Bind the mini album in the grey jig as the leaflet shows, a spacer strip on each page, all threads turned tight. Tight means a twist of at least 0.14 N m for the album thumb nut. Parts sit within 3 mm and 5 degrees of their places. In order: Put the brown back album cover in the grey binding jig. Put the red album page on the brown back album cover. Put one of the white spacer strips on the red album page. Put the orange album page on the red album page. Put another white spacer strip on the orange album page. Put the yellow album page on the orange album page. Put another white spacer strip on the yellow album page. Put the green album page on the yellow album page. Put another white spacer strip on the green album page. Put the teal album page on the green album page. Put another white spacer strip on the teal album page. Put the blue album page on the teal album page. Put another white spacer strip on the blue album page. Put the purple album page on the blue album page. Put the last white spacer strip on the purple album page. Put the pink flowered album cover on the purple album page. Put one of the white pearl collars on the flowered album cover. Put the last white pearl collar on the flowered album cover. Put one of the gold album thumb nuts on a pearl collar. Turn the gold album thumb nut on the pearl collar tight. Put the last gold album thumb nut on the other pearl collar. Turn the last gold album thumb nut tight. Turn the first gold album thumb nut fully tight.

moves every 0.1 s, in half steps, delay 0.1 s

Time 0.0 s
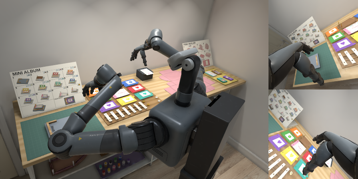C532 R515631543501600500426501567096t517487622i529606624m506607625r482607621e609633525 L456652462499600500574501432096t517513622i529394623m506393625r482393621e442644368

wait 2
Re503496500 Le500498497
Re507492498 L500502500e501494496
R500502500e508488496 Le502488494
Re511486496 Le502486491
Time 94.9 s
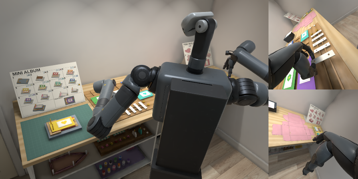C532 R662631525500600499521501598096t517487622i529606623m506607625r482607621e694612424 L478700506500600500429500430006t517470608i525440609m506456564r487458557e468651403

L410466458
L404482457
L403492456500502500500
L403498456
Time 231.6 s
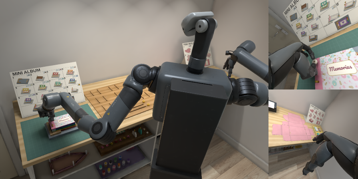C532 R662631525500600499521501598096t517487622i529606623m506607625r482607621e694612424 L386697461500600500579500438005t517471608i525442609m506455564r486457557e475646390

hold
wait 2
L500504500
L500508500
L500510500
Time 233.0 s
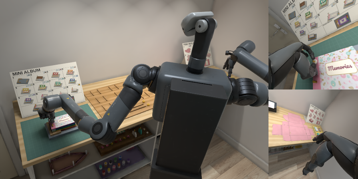C532 R662631525500600499521501598096t517487622i529606623m506607625r482607621e694612424 L386700461500600500579500438006t518471608i525442609m506455564r486457557e476647391

Lt500501500m500500506r500501505
Lt500499500m500500506r500501505
Lm500500506r500501505
Lm500501505r500501504
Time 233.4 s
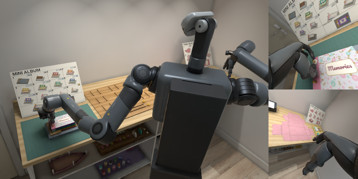C532 R662631525500600499521501598096t517487622i529606623m506607625r482607621e694612424 L386700461500600500579500438011t517473608i526436609m506456569r487458561e476647391

Lr500501504
Lm500500502r500501503
hold
L500498500
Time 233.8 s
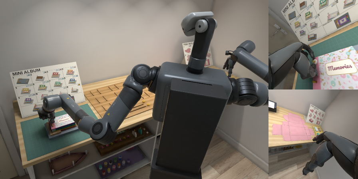C532 R662631525500600499521501598096t517487622i529606623m506607625r482607621e694612424 L386700461500600500579500438010t517472608i526436609m506456574r487460566e476647391

L502484501
L507470504t500502500i500497500
L530466516500502500500t500505500i501495500
L554472531500506500500
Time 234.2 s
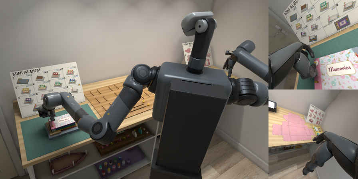C532 R661631525500600499521501598096t517487622i529606623m506607625r482607621e694612424 L387696462500600500579500438012t517473608i526434609m506456575r487460567e475646390

L574484544500508500500
L586498551498508499500
L591508554498510499500
L591510554500510500500
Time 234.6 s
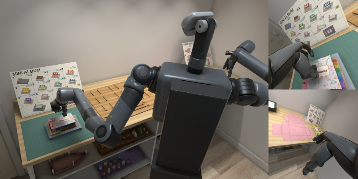C532 R662631525500600499521501598096t517487622i529606623m506607625r482607621e694612424 L404693472500600500575500434017t517477608i526431609m506456575r487460567e480649388

L591510554500510500500
L591508554500510500500
L589510553499510497500
L591510554499510497500e516520512
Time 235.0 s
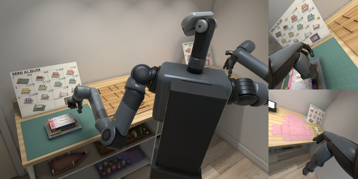C532 R662631525500600499521501598096t517487622i529606623m506607625r482607621e694612424 L424695484499600500569500428017t517477608i526431609m506456575r487460567e487654390

L591510554500510500500e499504506
L591508554500510500500e495504508
L591510554501510498500e503518521
L592510553501508498500e511526528
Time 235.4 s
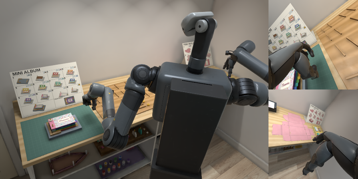C532 R661631525500600499521501598096t517487622i529606623m506607625r482607621e694612424 L447697498500600500563500422017t517477608i526431609m506456575r487460567e489658393

L595510552498508499500e514528530
L594510549498510499500e509524531
L595508548501510498500e500520531
L594508547501510498500e502522534
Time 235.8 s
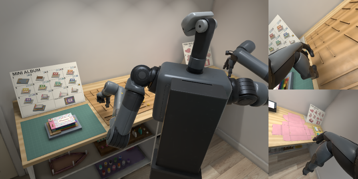C532 R662631526500600499521501598096t517487622i529606623m506607625r482607621e694612424 L465698508500600500558500419017t517477608i526431609m506456575r487460567e491662398

L595510545500510500500e510526541
L595510548500510500500e502522546
L595510548499510497500e500522549
L596510546499510497500e509524553
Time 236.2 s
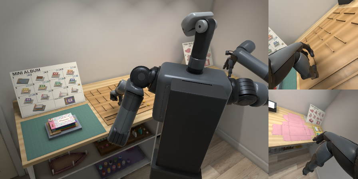C532 R662631525500600499521501598096t517487622i529606623m506607625r482607621e694612424 L486699519499600500552500415017t517477608i526431609m506456575r487460567e491667407

L597510544500510500500
L598508540500510500500
L601508539499510497500e516518557
L601508539499510497500e510516560
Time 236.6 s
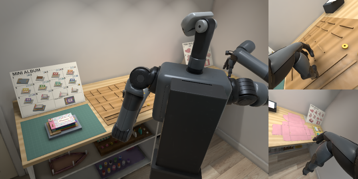C532 R662631525500600499521501598096t517487622i529606623m506607625r482607621e694612424 L510701529500600500545500411017t517477608i526431609m506456575r487460567e495673422

L599508538500510500500e512514564
L599508538500508500500e525512563
L601508539499508497500e521508568
L602508537499510497500e517504572
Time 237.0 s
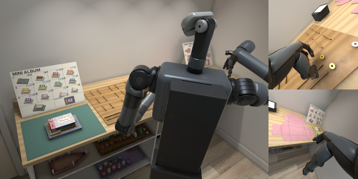C532 R661631525500600499521501598096t517487622i529606623m506607625r482607621e694612424 L530703537499600500539500408017t517477608i526431609m506456575r487460567e498675433

L599508538501510498500e524502571
L597508537501510498500e522496575
L586506532501510498500e523494566
L573504527501510498500e520492555
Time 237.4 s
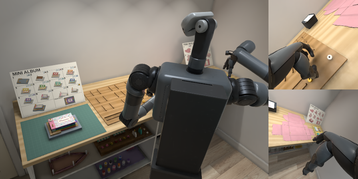C532 R662631525500600499521501598096t517487622i529606623m506607625r482607621e694612424 L551704545500600500532500405017t517477608i526431609m506456575r487460567e503676450

L554504519499510497500e512492541
L536502513498510499500e500490533
L517502506e496494518
L506500501501502498500
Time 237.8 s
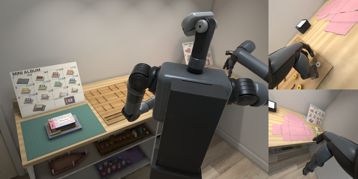C532 R662631525500600499521501598096t517487622i529606623m506607625r482607621e694612424 L562705549500600499525500403017t517477608i526431609m506456575r487460567e506674460

hold
hold
hold
hold
L497506498
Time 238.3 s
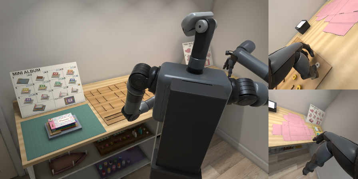C532 R662631525500600499521501598096t517487622i529606623m506607625r482607621e694612424 L562705549500600500525500403017t517477608i526431609m506456575r487460567e505674460

L496514495
L497522493
L497526493
L498522496
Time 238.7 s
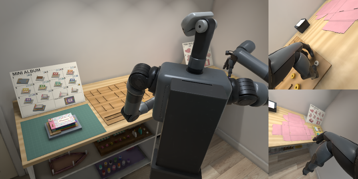C532 R662631525500600499521501598096t517487622i529606623m506607625r482607621e694612424 L562709548500600500525500403017t517477608i526431609m506456575r487460567e505674459

L500512500
hold
L500500500
Lt500497500i500503500
Lt500495500i499505500
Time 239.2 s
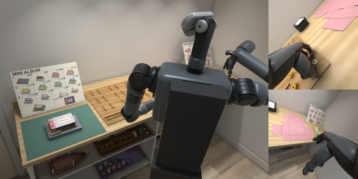C532 R662631526500600499521501598096t517487622i529606623m506607625r482607621e694612424 L561711548500600500525500403017t517477608i526431609m506456575r487460567e504674458

L500500500i499505500
Li499505500
Lt500498500i499505500
Li499505500
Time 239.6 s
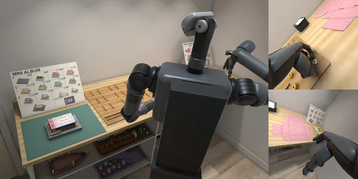C532 R662631525500600499521501598096t517487622i529606623m506607625r482607621e694612424 L561711548500600500525500403010t517472608i525436609m506456575r487460567e504674458

Lt500498500i500506500
Lt500497500i500506500
Lt500501499i500501499
Lt501498498i500502498r500500499
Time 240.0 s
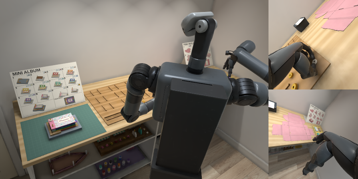C532 R662631525500600499521501598096t517487622i529606623m506607625r482607621e694612424 L561711548500600500525500403006t517471609i525442610m506456575r487460567e504674458

Lt501495497i500504497m500500497r500500497
Lt501493497i500505497
Lm500500497r500500497
Lt502493498i500507497m500500497r500500497
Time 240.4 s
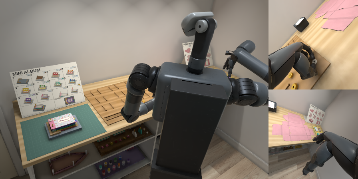C532 R662631525500600499521501598096t517487622i529606623m506607625r482607621e694612424 L561711548500600500525500403005t517471608i525442609m506456572r487460564e504674458

Lm500500497r500500497
Lm500500497r500500497
hold
L500498500t502493497m500500497r500499497
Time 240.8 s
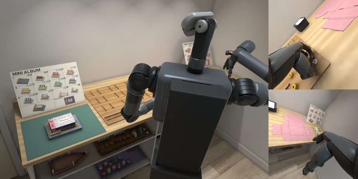C532 R662631525500600499521501598096t517487622i529606623m506607625r482607621e694612424 L561711548500600500525500403005t517471608i525442609m506456569r487460561e504674458

L497490498
L492476495
L480462487500498500500m500500497r500499498
L463452479
